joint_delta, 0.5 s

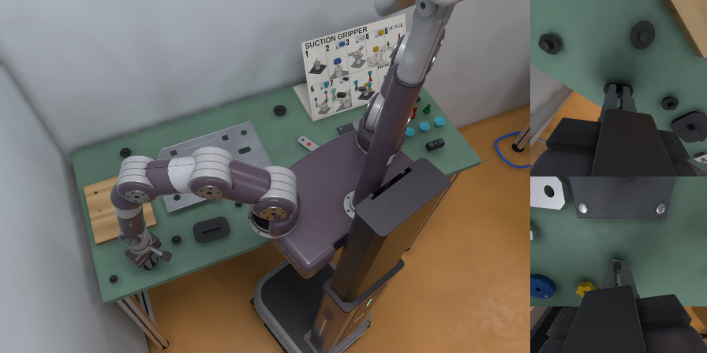R joints 66 46 54 107 0 -27 -61, 129 -344 24, 0 0 -100, -9 -100 0, 11. L joints 51 59 29 82 -1 10 -35, 296 484 25, 0 0 -100, 27 -96 0, 11. Torso joints 883. Base. Camera -344 530 1365, 42 -33 -85, -62 -79 0

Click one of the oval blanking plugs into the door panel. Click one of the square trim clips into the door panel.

R500431490564499515501489 L497470502523499504502489 B500500500
